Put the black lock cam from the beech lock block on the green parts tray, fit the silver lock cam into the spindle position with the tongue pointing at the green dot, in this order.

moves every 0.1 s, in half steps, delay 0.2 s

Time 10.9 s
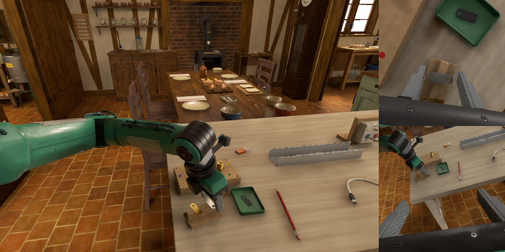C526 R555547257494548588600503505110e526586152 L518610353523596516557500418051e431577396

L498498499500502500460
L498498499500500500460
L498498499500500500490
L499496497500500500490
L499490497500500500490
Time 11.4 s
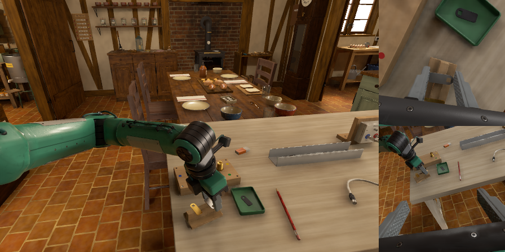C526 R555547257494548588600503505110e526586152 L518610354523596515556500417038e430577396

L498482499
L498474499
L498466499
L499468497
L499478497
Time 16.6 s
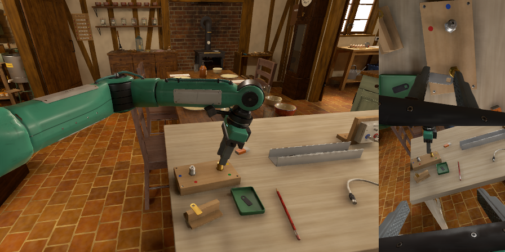C526 R555547257494548588600503505110e526586152 L527596384472596501494497600038e450546396

L504508510501464498500
L505508509502462501500
L505508509502462501500
L505508509500464500500
L503508510500464500500
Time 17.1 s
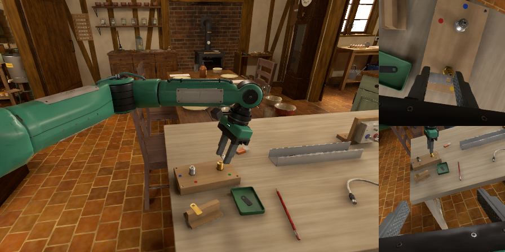C526 R555547257494548588600503505110e526586152 L529599388473596491457496590038e451547396

L504508510501464498500
L505506509501468498500
L502504505500476500500
L501502503502484501500
L500500500502492501500
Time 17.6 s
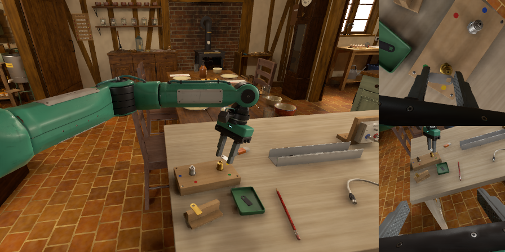C526 R555547257494548588600503505110e526586152 L530601390477596484434496575038e450549396

hold
hold
L495498496
L494500493
L491502490
L490506487498500499500
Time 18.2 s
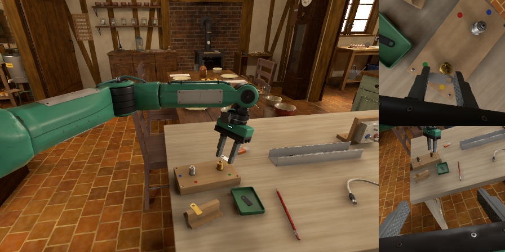C526 R555547257494548588600503505110e526586152 L530602390477596484432495573038e450549396

L489506489
L492506493
L496504494
L500502496
L501500498
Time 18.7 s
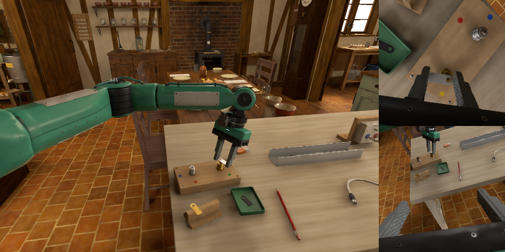C526 R555547257494548588600503505110e526586152 L528604388477596483432496573038e448550397

L501500498
L498500499
hold
L496500499
L494500498
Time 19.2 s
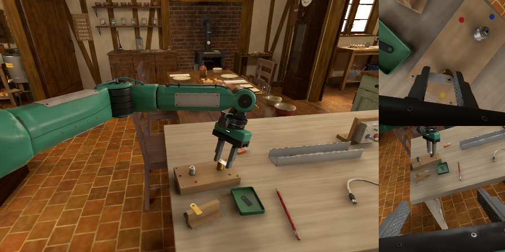C526 R555547257494548588600503505110e526586152 L529604388477596483432496573038e448551396

L497498497
L498498495
L500500496
L499502497
L499502497
hold
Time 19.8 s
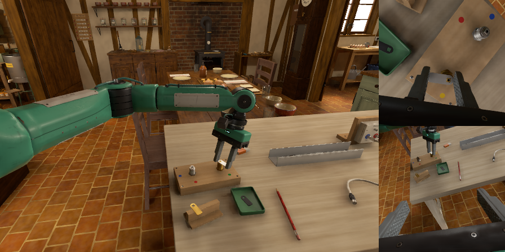C526 R555547257494548588600503505110e526586152 L529605388477596484432496573038e448551396

hold
L499500497500500500520
hold
hold
hold
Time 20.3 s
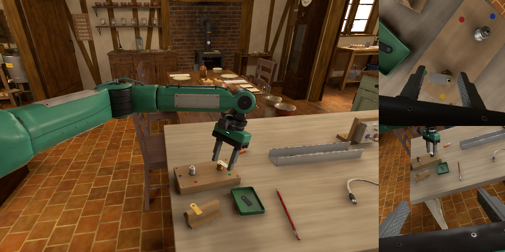C526 R555547257494548588600503505110e526586152 L529605388477596483432496573058e448551396

hold
L498490499
L500482500500500500512
L502468501e508486497
L504452500e510482496
L506434502e515474495
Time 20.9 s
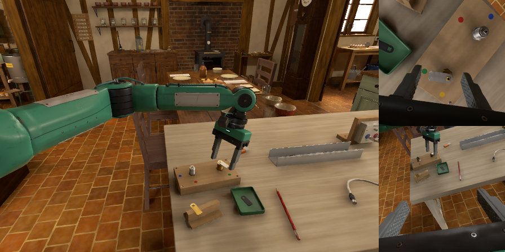C526 R555546257494548588600503505110e526586152 L529601389477596483432496573070e448550396

L507422503
L509416504
L507420503e519468490
L504440501e516466492
L502462501e509474493
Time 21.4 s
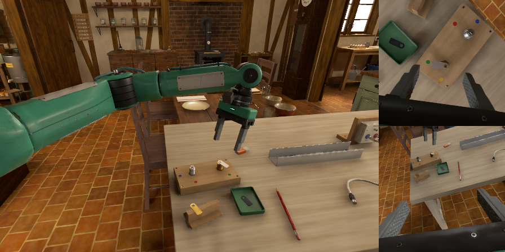C526 R555547257494548588600503505110e526586152 L531581390477596483432496573070e451542395

L500482500
hold
hold
hold
hold
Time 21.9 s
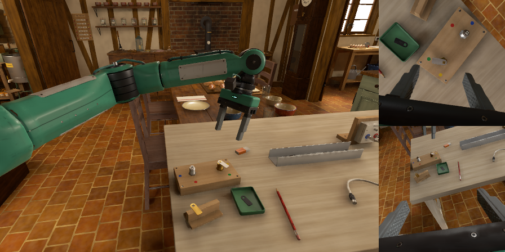C526 R555547257494548588600503505110e526586152 L532578390477596483432496573070e452538395

hold
hold
hold
hold
hold
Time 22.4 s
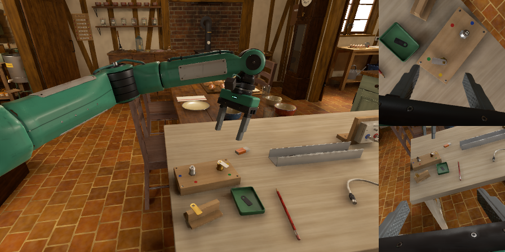C526 R555547257494548588600503505110e526586152 L532578390477596483432496573070e452538395

done
